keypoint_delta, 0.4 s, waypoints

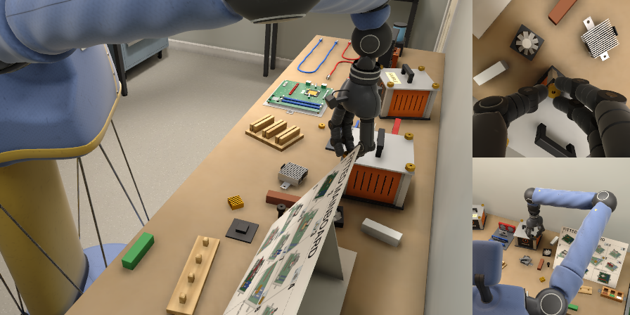R 266 524 781, 0 100 0, -34 0 94, 7, tips 0 -16 176, 15 14 177, -15 13 177. Base. Camera 662, 0 57 82, 100 -1 0

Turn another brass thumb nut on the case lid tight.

R497501501483500506519500492t500510496i500494498m500496499 B500500500
